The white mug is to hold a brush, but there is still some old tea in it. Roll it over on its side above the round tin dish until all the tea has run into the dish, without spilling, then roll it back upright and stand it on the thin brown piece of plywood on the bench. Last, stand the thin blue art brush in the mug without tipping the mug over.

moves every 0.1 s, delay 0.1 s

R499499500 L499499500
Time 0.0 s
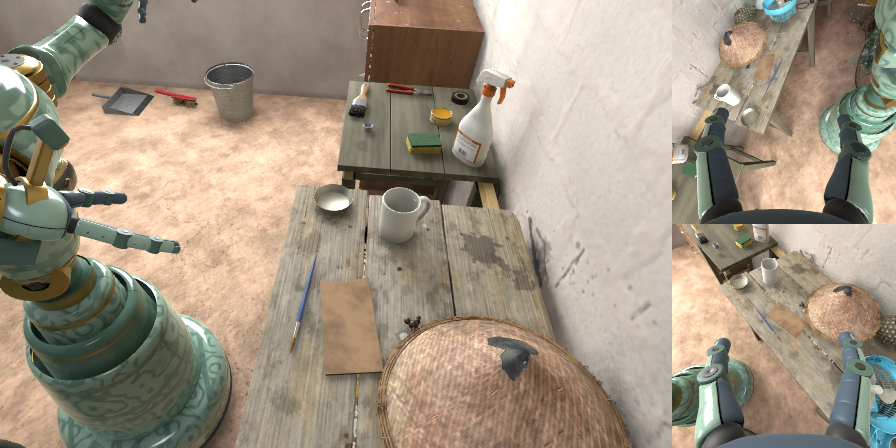C547 R462562308559564550572487431083t500451596i500549597e400582266 L430565440535559427407530479083t500550596i500451597e374588478

Rt500498499i500502499
Rt500491495i500509495
Rt500483489i500517489
Rt500480485i500521485
Rt500485487i500517486
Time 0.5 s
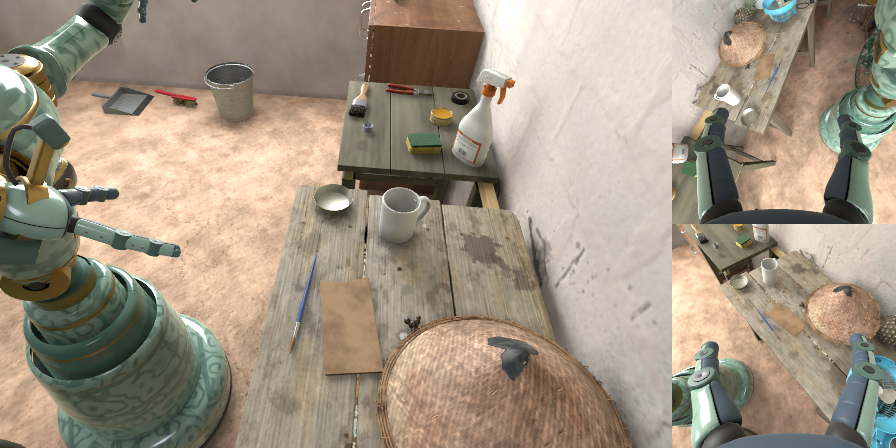C547 R462562308559564550572487431083t500435587i500563589e401582266 L430565440535559427407530479083t500550596i500451597e374588478

Ri500510491
hold
Rt500497497
hold
R499502500 L499503500e504506500
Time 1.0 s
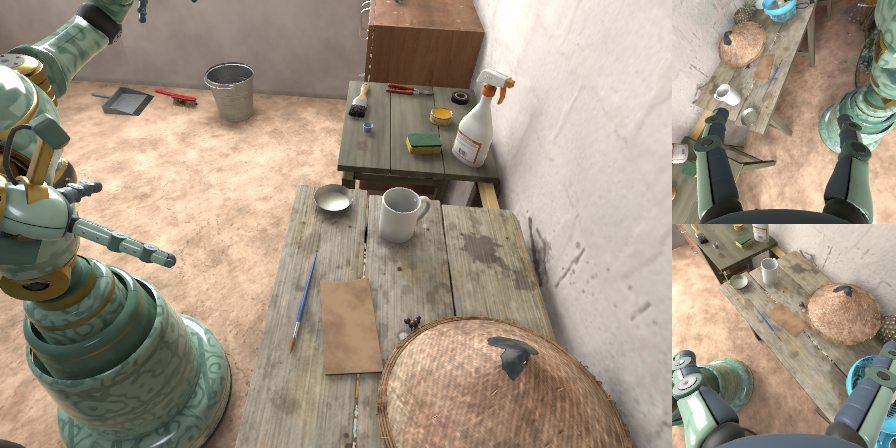C547 R462562308559564550572487431083t500428580i500573580e401582266 L430565440535559427407530479083t500550596i500451597e374588478

R499509500e494503501 L499510500e512518499
R500517500e488506502 L500517500e517529498
R500523500500500500500e489512502 L500523500e516534499
R499527500e491517502 L500527500e514536499
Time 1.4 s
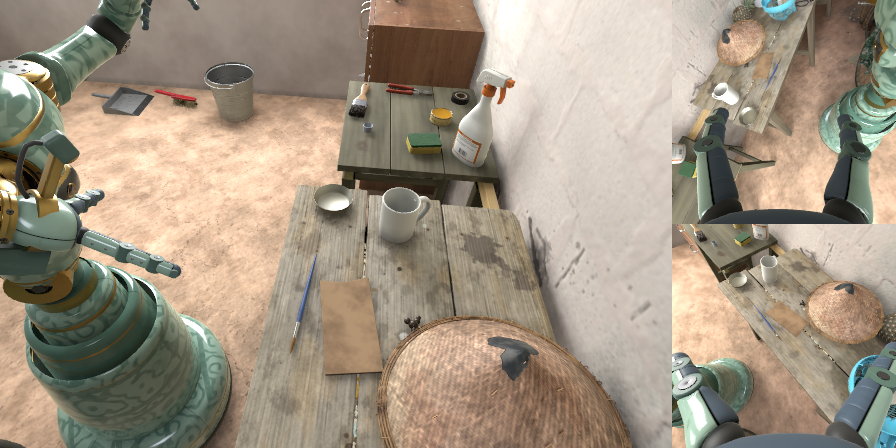C547 R463570308559564549571488431083t500427579i500573580e397585266 L430573440535559427407530480083t500550596i500451597e379599478

R499522500e494517502 L499522500500500500500e512530499
R498518500e498516502 L498518500e512526499
R498517500e499516502 L498517500e512525499
R498516499e498516503 L498517500e513525498
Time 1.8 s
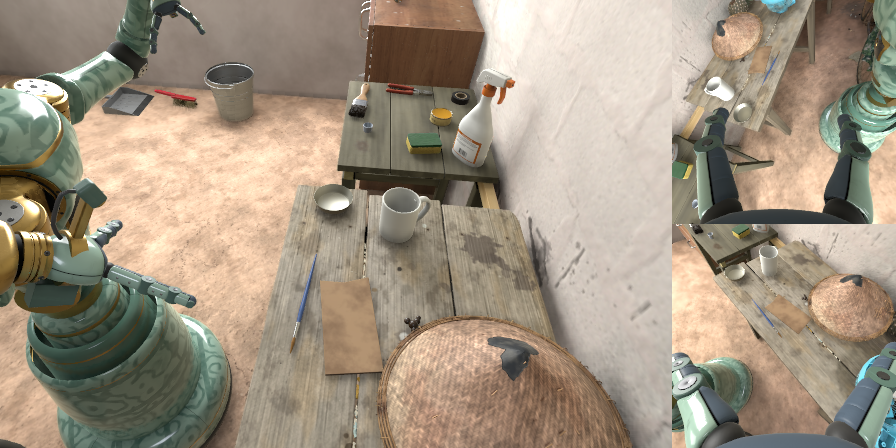C547 R463578308559564549571488431083t500427579i500573580e394593267 L430581440535559427407530480083t500550596i500451597e384611478

R498512499e501515503 L498512499e517521498
R498505500 L498504499e515512497
R498500500 Le508504498
hold
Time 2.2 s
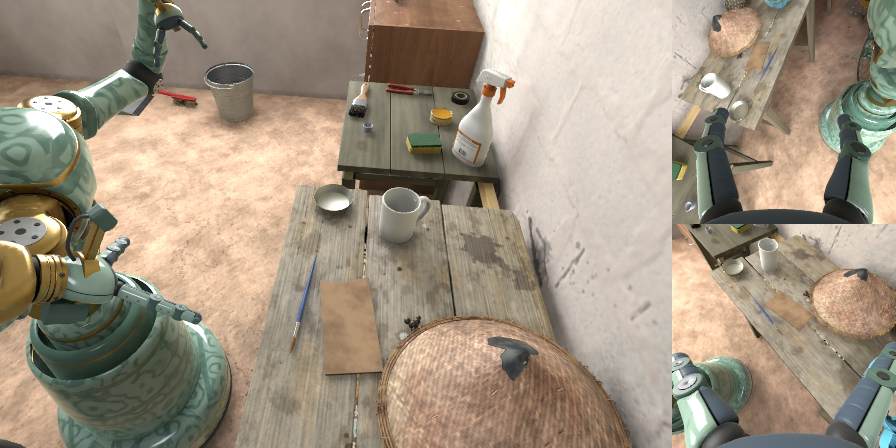C547 R463582308559564549571487431083t500427579i500573580e394597268 L430585440535559427407530480083t500550596i500451597e390617477

L498500500
hold
hold
hold
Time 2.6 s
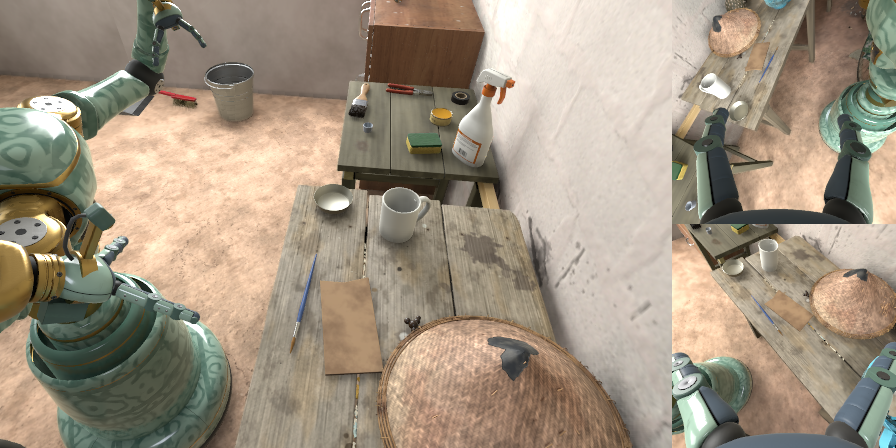C547 R462582308559564549572487431083t500427579i500573580e394597268 L429585440535559427407530480083t500550596i500451597e390617477

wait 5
Re505505498
Re510509497
Rt500502502i500495504e514509498
R503502505500501500500t500505504e515509498
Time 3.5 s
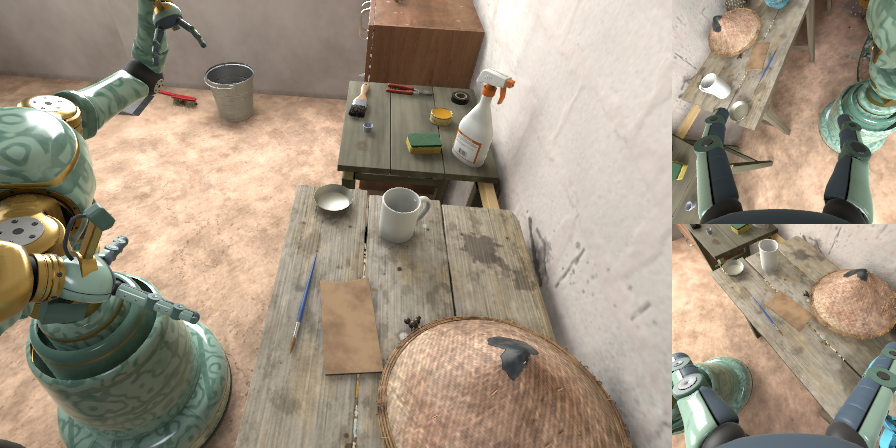C547 R462582308559564550572487431083t500427579i500573580e398600267 L429585440535559427407530480083t500550596i500451597e389617477

R508506512500502500500t500505504i500495504e514505499
R517512524500503501500t500504504i500497502
R525518535500504502500t500500501
R530522541501505503500t500504504i500490507
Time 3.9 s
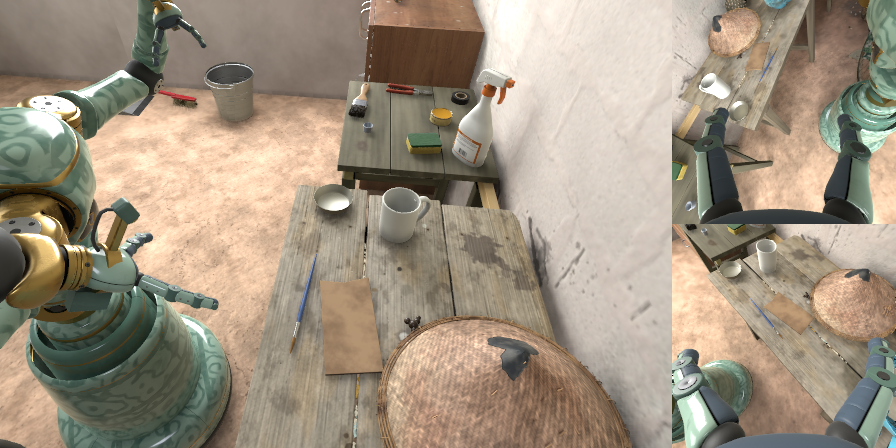C547 R468587315560565547569488429083t500432584i500565586e406600268 L429585440535559427407530480083t500550596i500451597e389617477

R532523545501506503500t500501500i500501500
R534524546500506503500i500501499
R534525546501507502500t500500499i500504497e578535533
R534524546501507502500t500502502i500494504e567533541
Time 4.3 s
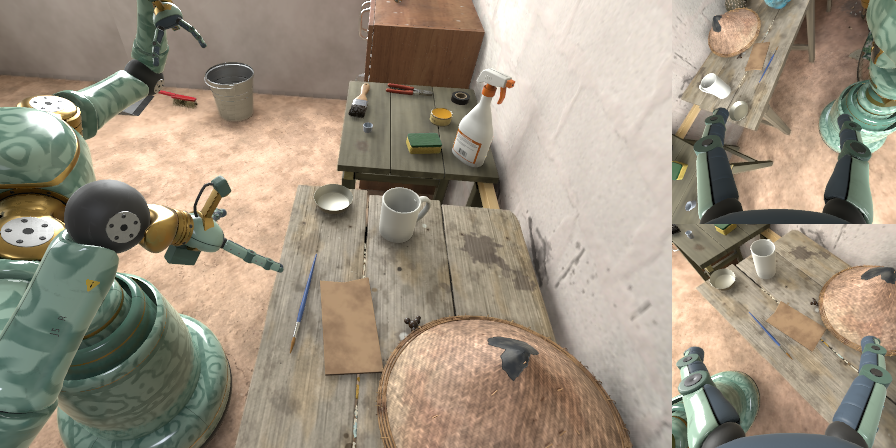C547 R483598335560568543563492423083t500434585i500564588e435609277 L430585440535559427407530480083t500550596i500451597e389617477

R533523547500506502500t500501501i500501499e555524545
R533523547500506503500e544517545
R534523547501506503500e536515546
R534524546501506502500
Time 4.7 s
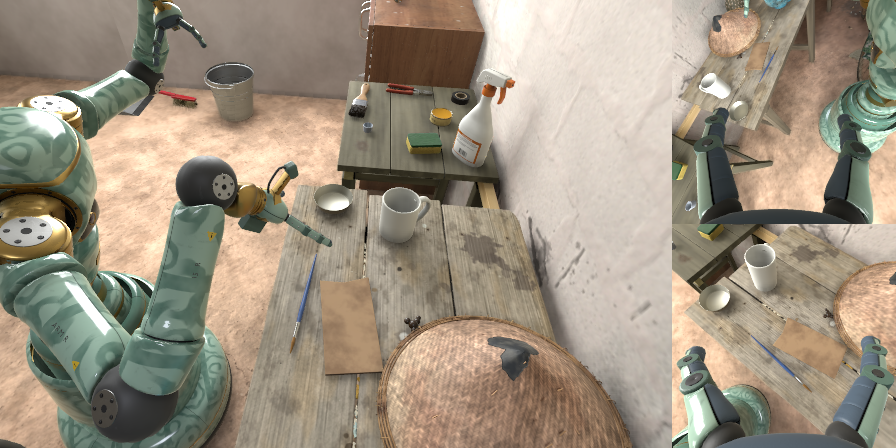C547 R498608356561570537556496417083t500435586i500564588e455618296 L429585440535559427407530480083t500550596i500451597e389617477

R534525546500506502500
R534524546500507503500
R533524546500507503500
R532524543501505502500
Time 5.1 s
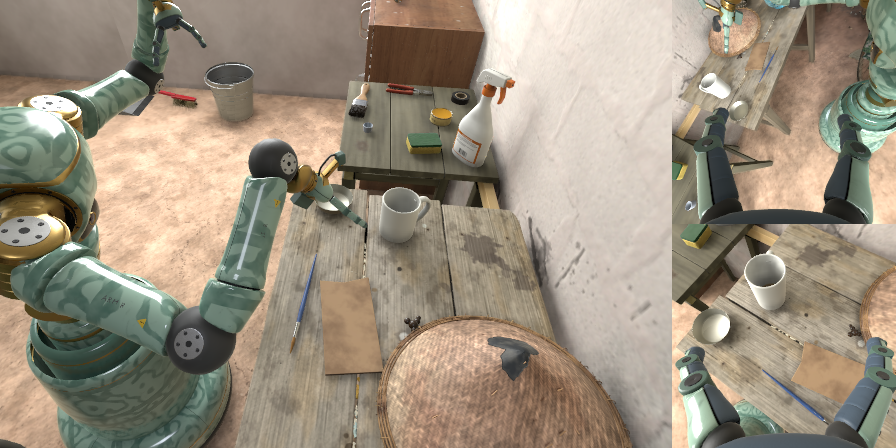C547 R513619377561573531547498412083t500435586i500565587e464622318 L429585440535559427407530479083t500550596i500451597e389617477

R531524537501504501500
R527523528500503501500
R522522519500502501500
R515517510
